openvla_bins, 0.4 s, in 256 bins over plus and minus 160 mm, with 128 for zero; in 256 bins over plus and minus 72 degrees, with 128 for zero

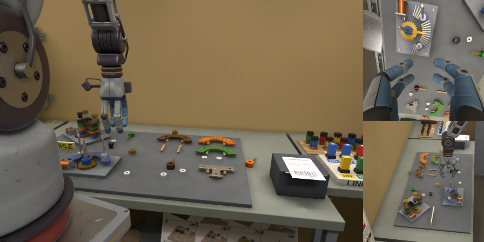R -201 14 765, 0 95 30, -2 -30 95, 41, tips 19 -28 147, 18 29 147, -18 28 146, -18 -29 146. Base. Camera 388, 1 -95 -31

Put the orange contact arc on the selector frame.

200 132 170 128 132 130 83 128 128 128 128 128 128 128 128 128 128 128 128 128 128 128
